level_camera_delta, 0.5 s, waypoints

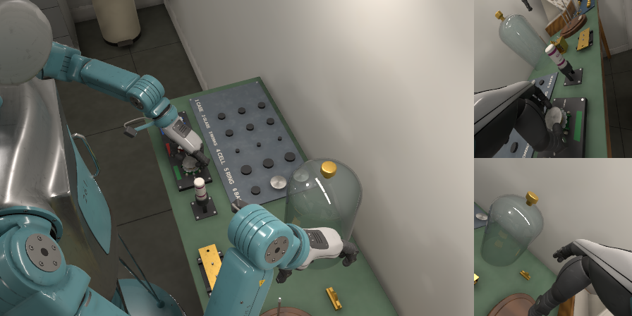R 106 737 355, 0 100 0, 94 0 33, 96, tips 15 -12 123, 21 106 124, 4 106 125. L -154 928 740, 0 100 0, -90 0 44, 21, tips 17 -22 106, 17 -72 108, 6 -44 65. Base. Camera 955, -3 77 63, 100 4 0

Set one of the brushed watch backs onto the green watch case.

R500500500 L500508500500500500485t500498499i500504499m500500500 B500500500
